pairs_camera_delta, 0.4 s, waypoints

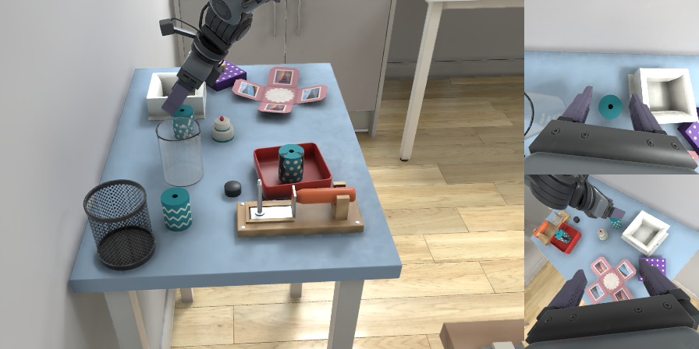R -12 -394 1112, -27 96 8, -80 -27 54, 94. L -178 -158 1050, -57 60 56, 13 -61 78, 66. Base. Camera 612, -1 -79 -62

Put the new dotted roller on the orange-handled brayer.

L: position x=+2 y=+29 z=+25 | base forward=+0 left=+0 turn_left=+0.0
